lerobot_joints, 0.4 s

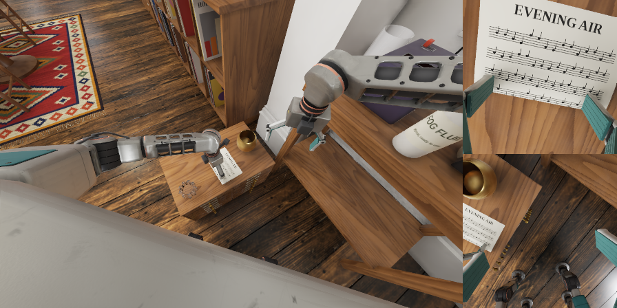R joints 129 24 -107 100 -115 88 -130, 622 -105 647, 0 0 -100, 0 -100 0, 144. L joints 74 28 -77 83 73 -87 39, 575 186 348, -1 0 -100, -68 -74 0, 125. Torso joints 81. Camera 286 17 1122, 45 12 -89, 27 -96 0
{"right_j1.pos": 128.5, "right_j2.pos": 23.9, "right_j3.pos": -107.4, "right_j4.pos": 99.9, "right_j5.pos": -114.6, "right_j6.pos": 88.0, "right_j7.pos": -130.5, "right_grip.pos": 100, "left_j1.pos": 73.5, "left_j2.pos": 28.3, "left_j3.pos": -77.0, "left_j4.pos": 83.0, "left_j5.pos": 72.6, "left_j6.pos": -86.9, "left_j7.pos": 38.9, "left_grip.pos": 86, "t1.pos": 81.4}

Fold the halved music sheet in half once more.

{"right_j1.pos": 128.5, "right_j2.pos": 23.9, "right_j3.pos": -107.4, "right_j4.pos": 99.9, "right_j5.pos": -114.6, "right_j6.pos": 88.0, "right_j7.pos": -130.5, "right_grip.pos": 100, "left_j1.pos": 72.7, "left_j2.pos": 27.2, "left_j3.pos": -77.1, "left_j4.pos": 81.1, "left_j5.pos": 71.0, "left_j6.pos": -85.1, "left_j7.pos": 38.4, "left_grip.pos": 86, "t1.pos": 81.4}
